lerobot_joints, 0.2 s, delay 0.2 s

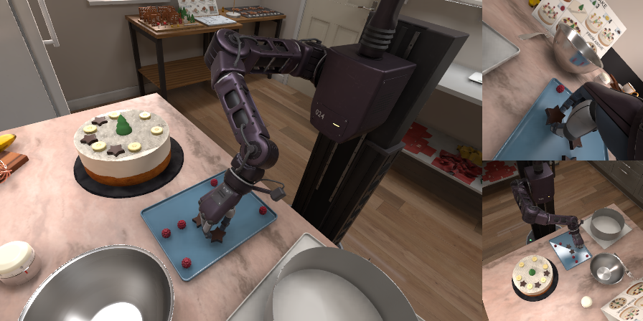R joints 102 4 -116 93 58 -64 99, 534 98 36, 4 1 -100, 100 8 4, 10, tips 13 24 105, 12 56 105, 6 37 56, -8 34 51, -18 34 46. Torso joints 613. Base. Camera 705 366 527, -47 -59 -66, -83 54 11
{"j1.pos": 101.9, "j2.pos": 4.0, "j3.pos": -115.9, "j4.pos": 92.9, "j5.pos": 58.2, "j6.pos": -64.0, "j7.pos": 98.7, "grip.pos": 12, "thumb_x.pos": 12.6, "thumb_y.pos": 23.7, "thumb_z.pos": 104.6, "index_x.pos": 12.4, "index_y.pos": 55.9, "index_z.pos": 105.1, "middle_x.pos": 5.5, "middle_y.pos": 36.5, "middle_z.pos": 56.3, "ring_x.pos": -8.2, "ring_y.pos": 34.4, "ring_z.pos": 50.5, "little_x.pos": -18.1, "little_y.pos": 33.8, "little_z.pos": 45.5, "t1.pos": 613.2, "forward.pos": 0.0, "left.pos": 0.0, "turn_left.pos": 0.0}

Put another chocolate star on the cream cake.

{"j1.pos": 111.5, "j2.pos": 15.6, "j3.pos": -113.3, "j4.pos": 100.5, "j5.pos": 66.3, "j6.pos": -67.2, "j7.pos": 94.0, "grip.pos": 0, "thumb_x.pos": 12.8, "thumb_y.pos": 29.9, "thumb_z.pos": 103.3, "index_x.pos": 12.9, "index_y.pos": 49.9, "index_z.pos": 103.9, "middle_x.pos": 5.4, "middle_y.pos": 36.6, "middle_z.pos": 57.0, "ring_x.pos": -8.2, "ring_y.pos": 34.5, "ring_z.pos": 50.3, "little_x.pos": -17.4, "little_y.pos": 33.3, "little_z.pos": 46.0, "t1.pos": 613.1, "forward.pos": -0.1, "left.pos": 0.0, "turn_left.pos": 0.0}
